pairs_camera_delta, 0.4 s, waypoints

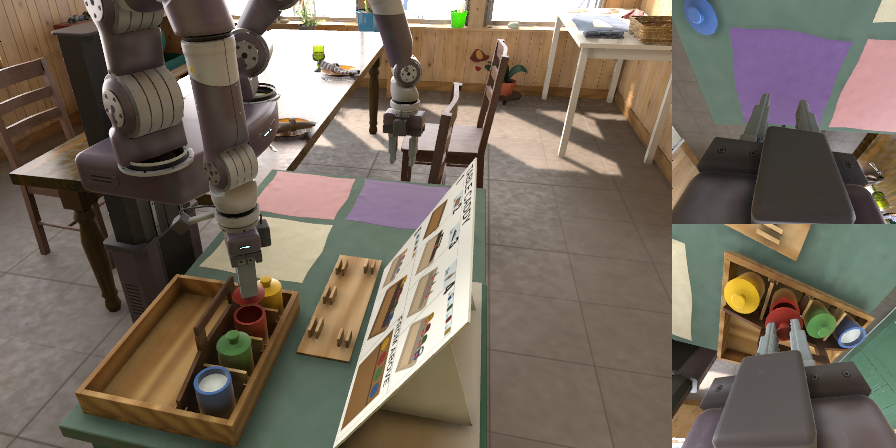R -151 103 869, 2 85 52, 31 49 -81, 20. L 169 -165 1293, 3 86 52, -93 -16 32, 39. Base. Camera 1538, -2 -85 -52

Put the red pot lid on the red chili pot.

R: position x=-2 y=+5 z=+2 rotation rx=-0.2 ry=-0.1 rz=+0.0 grip=-7 | L: position x=+0 y=+0 z=+0 | base forward=+0 left=+0 turn_left=+0.0
